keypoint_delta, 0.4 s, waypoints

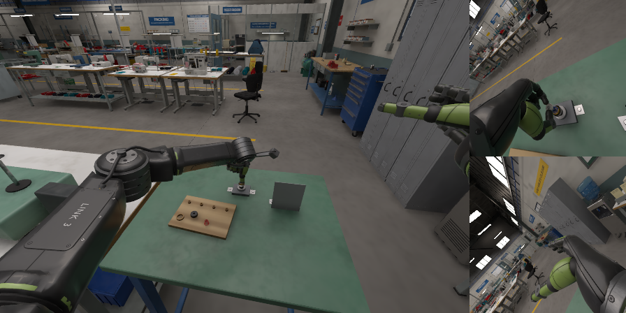R 292 90 305, -32 -2 95, 94 -11 32, 96, tips 15 -12 123, 21 106 124, 4 106 125, -13 107 122, -28 104 102. L 22 471 572, -2 100 3, 11 3 -99, 5, tips 18 -32 107, 18 -60 108, 6 -45 65, -10 -42 58, -21 -41 52. Base. Camera 538, 0 54 84, 100 0 0

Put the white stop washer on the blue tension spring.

R500500500 L500508500500500505501500496t500497498i501504498m500500500r500500500l501501500 B500500500
